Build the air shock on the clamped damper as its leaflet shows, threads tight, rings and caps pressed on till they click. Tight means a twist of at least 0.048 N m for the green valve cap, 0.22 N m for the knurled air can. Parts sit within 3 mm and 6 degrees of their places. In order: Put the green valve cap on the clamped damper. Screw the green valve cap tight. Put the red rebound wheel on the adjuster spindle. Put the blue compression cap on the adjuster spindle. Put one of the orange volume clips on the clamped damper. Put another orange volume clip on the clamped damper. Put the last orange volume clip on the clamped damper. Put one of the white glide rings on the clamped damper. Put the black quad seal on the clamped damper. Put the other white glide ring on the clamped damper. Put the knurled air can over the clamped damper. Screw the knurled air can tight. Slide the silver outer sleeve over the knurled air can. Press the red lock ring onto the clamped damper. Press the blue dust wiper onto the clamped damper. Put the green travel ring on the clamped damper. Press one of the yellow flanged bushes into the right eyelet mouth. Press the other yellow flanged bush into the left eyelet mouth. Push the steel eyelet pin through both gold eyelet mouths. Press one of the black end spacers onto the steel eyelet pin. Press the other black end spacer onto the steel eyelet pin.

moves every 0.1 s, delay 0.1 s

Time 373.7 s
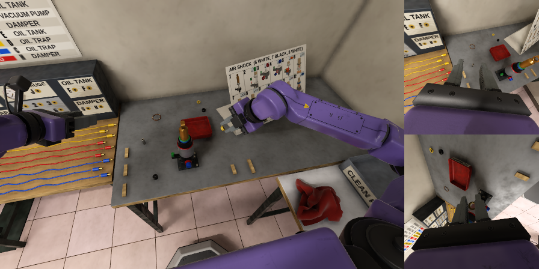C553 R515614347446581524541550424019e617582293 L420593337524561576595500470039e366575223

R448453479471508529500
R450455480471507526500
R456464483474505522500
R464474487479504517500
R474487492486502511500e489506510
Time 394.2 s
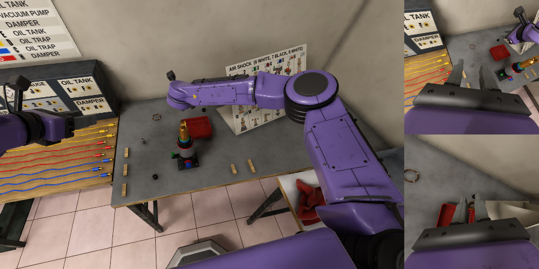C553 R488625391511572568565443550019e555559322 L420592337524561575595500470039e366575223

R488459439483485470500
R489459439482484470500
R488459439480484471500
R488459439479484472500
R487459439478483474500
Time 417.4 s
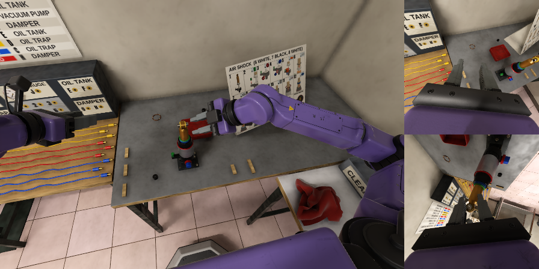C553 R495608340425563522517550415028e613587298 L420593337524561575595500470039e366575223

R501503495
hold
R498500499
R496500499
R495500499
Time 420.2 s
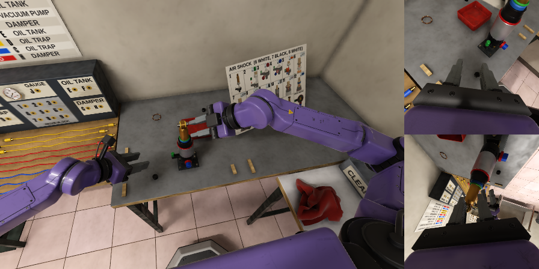C553 R493609338424561521516550415028e612588298 L452643325552567553571500429042e369591235

L517527493500508500500
L510515496
L504507498500502500500
hold
hold
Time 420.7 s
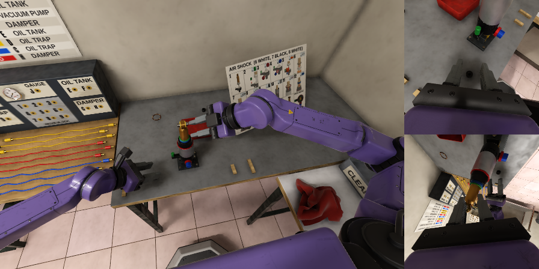C553 R493609338424561521516550415028e612588298 L457650324556567549566500425042e370594237

hold
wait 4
L500503499500500500489
L500506499
L500512499
L500517500
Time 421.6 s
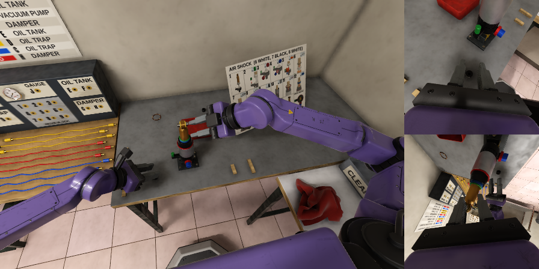C553 R493609338424561521516550415028e612588298 L457651323556567549566500425031e370594237

L500519500
L500519500e503510500
L500514499
L500510499
hold
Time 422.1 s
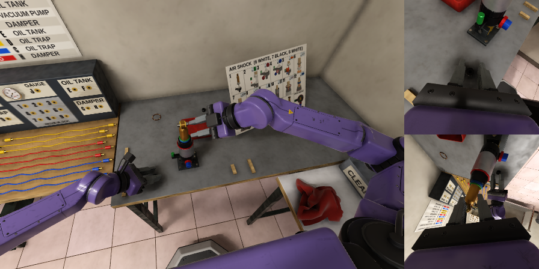C553 R493609338424561521516550415028e612588298 L457658323556567549566500425031e371597238

L500502500
hold
L500500500500500500481
hold
hold
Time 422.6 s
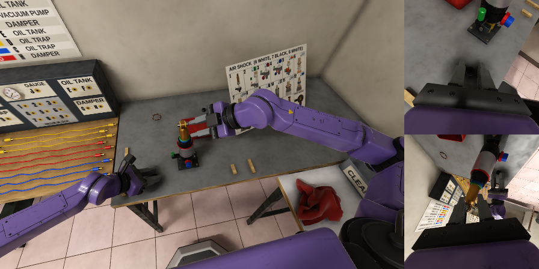C553 R493608338424561521516550415028e612588298 L457659323556567549566500425019e371598238

hold
hold
L500500500500500500490
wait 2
L500496500
L500490500
L501480501497497498500
L503472501494493494500
L505465503488486489500
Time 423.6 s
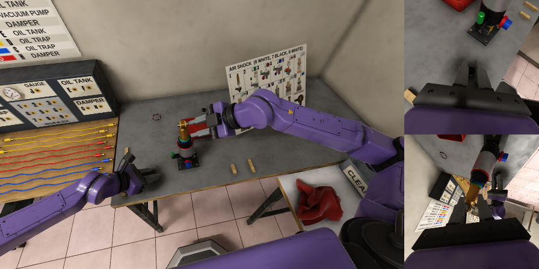C553 R493609338424561521516550415028e612588298 L457655323556567549567498426019e371596237

L508461504483480484500
L510459505478474480500
L512458506475470477500
L513458506473468475500e503503508
L513459506472467475500e504505510
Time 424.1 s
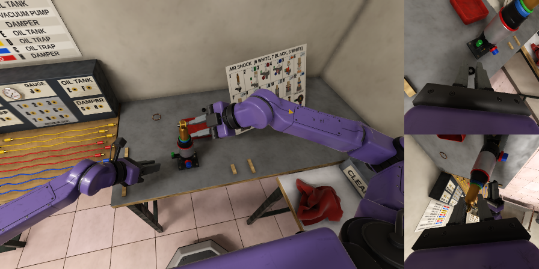C553 R493609338424561521516550415028e612588298 L460640325557566549582464455019e371594239

L513459506472467474500
L513459507472467474500
L512459507472467474500
L513459507471467475500
L513459506471467475500
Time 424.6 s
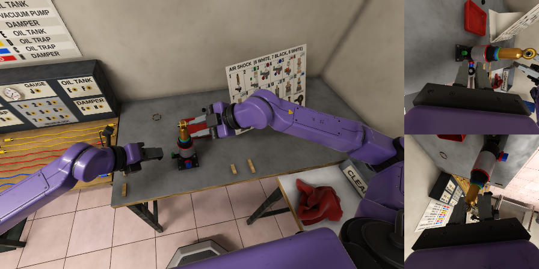C553 R493609338424561521516550415028e612588298 L465623328557565549569429513019e373596245

L513459506471467475500
L513459506471467474500
L513459506472468474500e509496524
L513460507472468475500e509495525
L512463507473470476500
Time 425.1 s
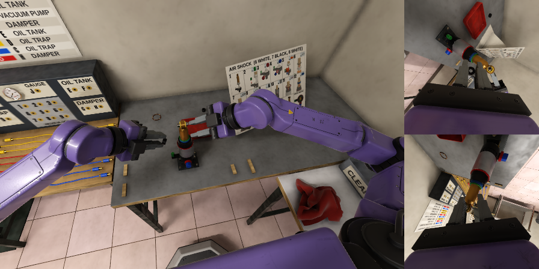C553 R493609338424561521516550415028e612588298 L471607330558565549524429566019e376595254

L512471508477474479500
L511480508482480483500
L508491508488487489500
L506498506494493494500
L503501504
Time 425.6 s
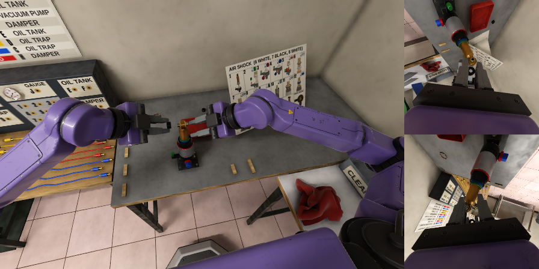C553 R493609338424561521516550415028e612588298 L475598334559564549485449585019e380596261

hold
L500501500500499500500
hold
hold
L500500500
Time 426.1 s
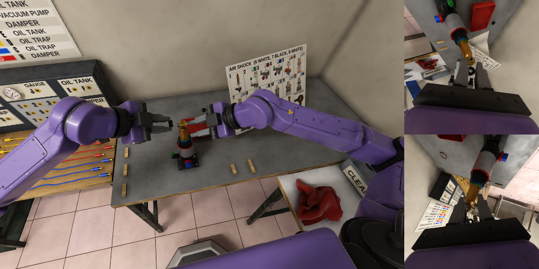C553 R493609338424561521516550415028e612588298 L475598334558564550483450585019e381596262

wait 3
L500503502
L499507504
L499514508
L499519511
L500520512
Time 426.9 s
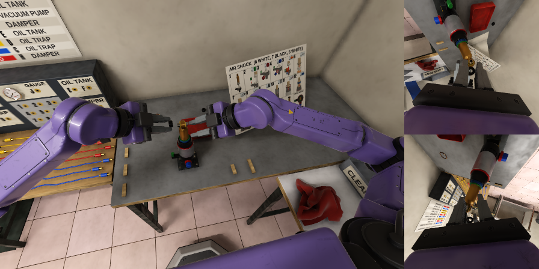C553 R493609338424561521516550415028e612588298 L475601336558564550483450585019e381597262

L501518511
L503512508
L503507505
hold
hold
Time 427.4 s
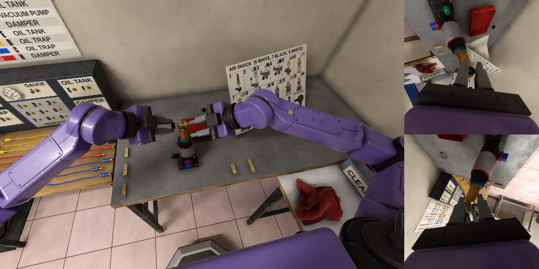C553 R493609338424561521516550415028e612588298 L476606339558564550483450585019e382599262

L501500500
hold
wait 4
L502500500
L503500500
L505500500
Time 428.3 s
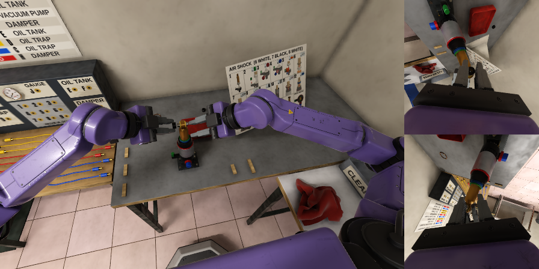C553 R493609338424561521516550415028e612588298 L477606340558564550483450585019e383599263

L505500501499501500500
L506500501
L506500501
L505500501
L504500501
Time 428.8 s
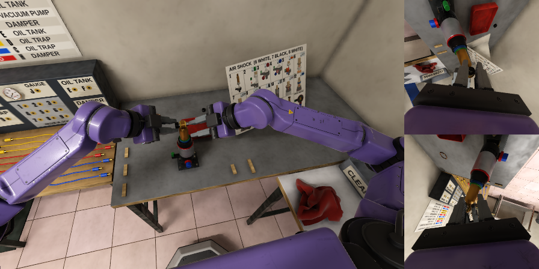C553 R493609338424561521516550415028e612588298 L479606340559565549484450585019e384600265

hold
hold
hold
L501500500500500501515
L501500500500500501509
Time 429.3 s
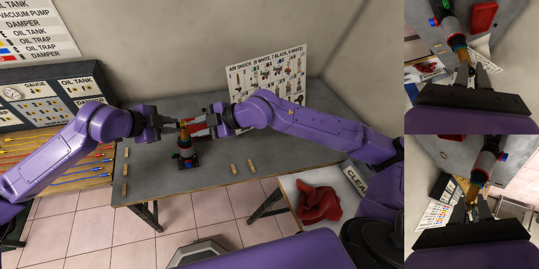C553 R493609338424561521516550415028e612588298 L479606340559565549484450585020e384599265

hold
L500500500
hold
hold
L498500500
L495500499501500499500
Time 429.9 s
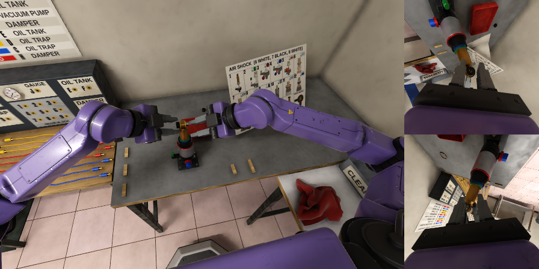C553 R493609338424561521516550415028e612588298 L479606340558565549484450585028e385599265

L493501496
L491503493501500498500
L493504490501501497500
L496506488501502496500
L499505490
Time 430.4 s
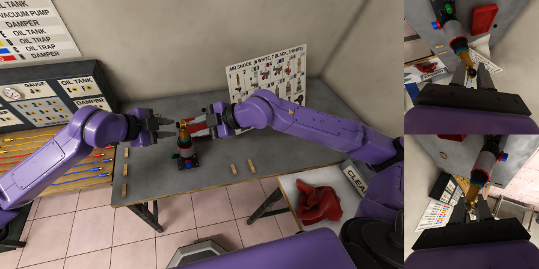C553 R493609338424561521516550415028e612588298 L477608337561562549483450585028e382601260

L501505492500501497500
hold
L502501498
L503500500
L504500500
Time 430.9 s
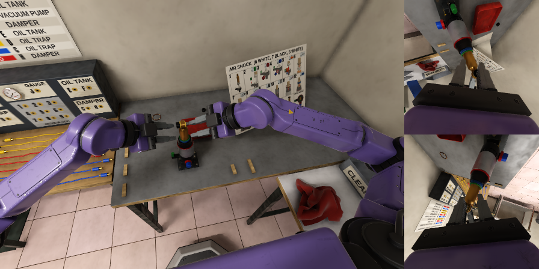C553 R493609338424561521516550415028e612588298 L477609335563561549483450585028e381602258

L505500501
L505500501
L504500501
L503500500
hold
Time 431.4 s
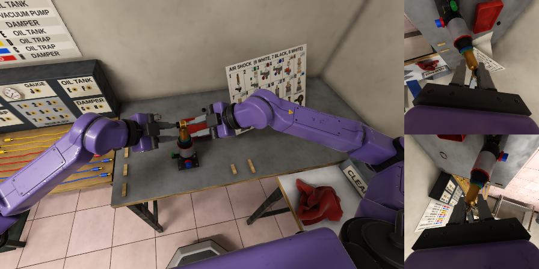C553 R493609338424561521516550415028e613588298 L479609336563561549482450585028e382602260

hold
hold
R505500501
R509501503501499500500
R512504510503498498500
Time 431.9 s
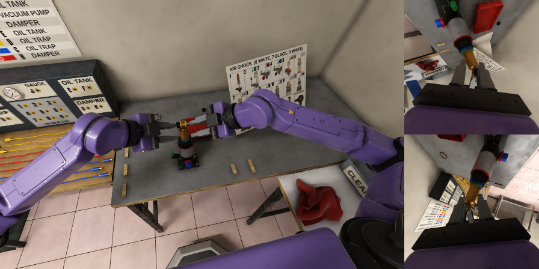C553 R494609339424561521517550415028e613587297 L479609336562561549482450585028e382602260

R512509518505497495500
R506517531510496490500 L502500500500501500500
R499524541514495486514
R491529549517493482500
R487533554518491479500
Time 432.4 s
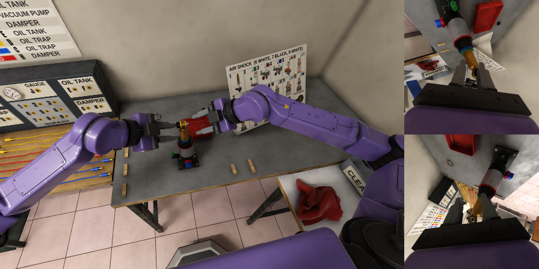C553 R495617353433569526532559426042e609588302 L479609336563561549483450585028e382602260

R484534556519490477500e456504534
R483534558519490477500
R483534557518489476500
R483534558517489476500
R484534557516488475500
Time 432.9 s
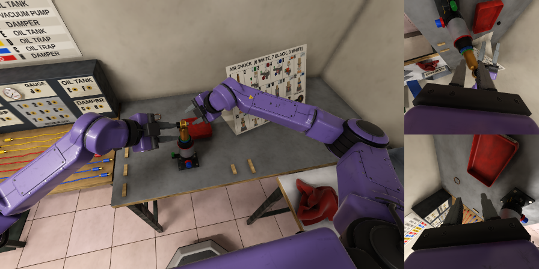C553 R488629373450580534558560445042e590588315 L479609336563561549483450585028e382602260

R484534557515488475500
R484533557514488474500
R485532556513487474500
R493529553511487474500
R504525549510487475500
